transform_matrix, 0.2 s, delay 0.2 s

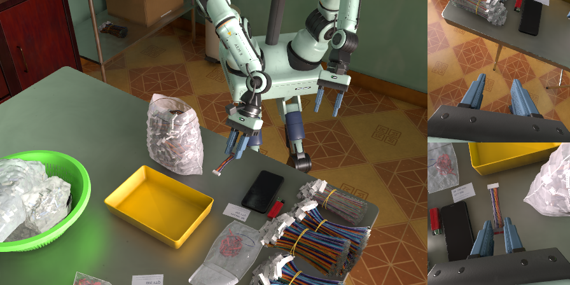R 444 -301 85, 37 -40 -84, -74 -67 0, 23. L 357 24 131, 46 -33 -83, -58 -82 0, 49. Camera 1445 -579 1029, -74 16 -66, 21 98 1
right matrix: 0.563 -0.740 0.369 0.444 -0.619 -0.673 -0.405 -0.301 0.547 0.000 -0.837 0.085; gripper: 0.023
left matrix: 0.675 -0.578 0.459 0.357 -0.476 -0.816 -0.327 0.024 0.564 0.002 -0.826 0.131; gripper: 0.049

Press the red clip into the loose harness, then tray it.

right matrix: 0.530 -0.768 0.359 0.532 -0.639 -0.640 -0.425 -0.394 0.557 -0.004 -0.831 0.097; gripper: 0.014
left matrix: 0.675 -0.578 0.459 0.357 -0.476 -0.816 -0.327 0.024 0.563 0.002 -0.826 0.130
